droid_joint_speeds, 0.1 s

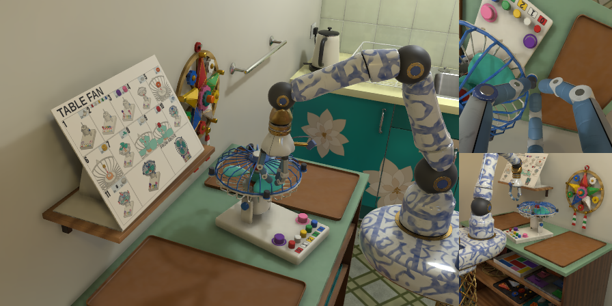R joints -24 16 -2 97 0 66 -58, 468 168 268, 1 0 -100, 17 98 0, 13, tips 0 -16 146, 11 7 145, -13 7 146. Torso joints 542. Base. Camera 96 1341 1007, 35 -81 -47, -91 -41 2

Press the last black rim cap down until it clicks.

[-0.16, -0.30, -0.05, 0.23, -0.04, 0.09, 0.87, 0.68, 0.000, -0.053, 0.003, 0.048, 0.026, 0.000, -0.051, 0.027, 0.004, 0.001, 0.000, 0.000, 0.00]
